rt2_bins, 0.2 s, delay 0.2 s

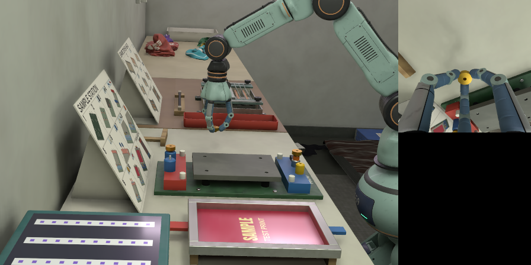R 496 -126 87, -1 0 -100, -54 84 1, 22, tips 0 -19 147, 17 10 147, -16 9 146. Base. Camera 628 1444 561, -5 -95 -30, -100 4 5

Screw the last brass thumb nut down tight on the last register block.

0 143 158 132 129 128 155 243 128 128 128 128 128 128 128 128 128 128 128 128
